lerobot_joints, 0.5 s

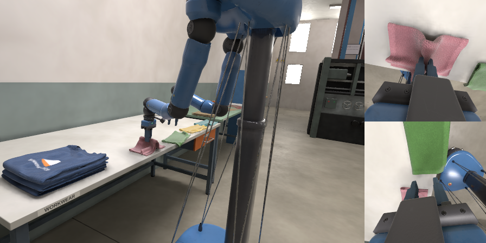R joints 0 0 111 0 -107 71, 443 -217 938, 7 0 -100, -95 -32 -7, 38. L joints -29 16 77 0 -92 33, 484 -2 863, 2 0 -100, 7 -100 0, 9. Torso joints 780. Base. Camera -318 1075 1266, 46 -86 -20, -87 -48 7
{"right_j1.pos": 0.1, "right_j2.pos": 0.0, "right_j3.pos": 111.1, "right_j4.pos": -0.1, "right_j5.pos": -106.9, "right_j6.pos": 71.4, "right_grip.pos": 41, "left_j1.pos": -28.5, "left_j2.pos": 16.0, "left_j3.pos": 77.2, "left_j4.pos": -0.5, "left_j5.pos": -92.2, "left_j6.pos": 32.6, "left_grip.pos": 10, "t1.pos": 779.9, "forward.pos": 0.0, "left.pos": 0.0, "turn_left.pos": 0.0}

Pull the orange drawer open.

{"right_j1.pos": 0.1, "right_j2.pos": -0.1, "right_j3.pos": 111.1, "right_j4.pos": -0.1, "right_j5.pos": -106.9, "right_j6.pos": 71.4, "right_grip.pos": 41, "left_j1.pos": -28.7, "left_j2.pos": 15.9, "left_j3.pos": 90.1, "left_j4.pos": -1.2, "left_j5.pos": -103.8, "left_j6.pos": 31.4, "left_grip.pos": 5, "t1.pos": 780.0, "forward.pos": 0.0, "left.pos": -0.1, "turn_left.pos": 0.0}
